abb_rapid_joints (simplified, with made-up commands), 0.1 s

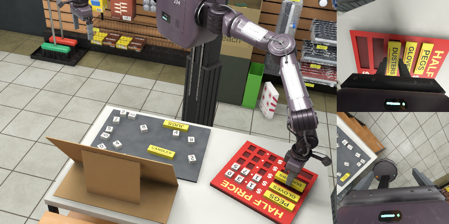R joints -39 143 52 106 -77 36 150, 463 -201 331, 0 0 -100, 0 -100 0, 110. L joints 83 97 -119 49 -62 23 -28, 176 770 54, 0 0 -100, 97 24 0, 31. Torso joints 775. Base. Camera 1156 1171 1084, -52 -59 -62, -77 63 5
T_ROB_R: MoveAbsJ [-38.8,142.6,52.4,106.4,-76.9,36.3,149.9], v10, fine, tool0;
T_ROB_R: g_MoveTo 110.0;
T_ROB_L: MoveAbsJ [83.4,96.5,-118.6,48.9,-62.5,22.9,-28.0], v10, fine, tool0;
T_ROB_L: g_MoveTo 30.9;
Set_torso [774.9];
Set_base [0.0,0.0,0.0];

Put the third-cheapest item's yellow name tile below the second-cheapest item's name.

T_ROB_R: MoveAbsJ [-38.7,142.5,52.4,106.5,-76.9,36.3,149.9], v10, fine, tool0;
T_ROB_L: MoveAbsJ [82.5,95.6,-120.7,48.4,-59.8,24.7,-26.5], v100, fine, tool0;
T_ROB_L: g_MoveTo 21.1;
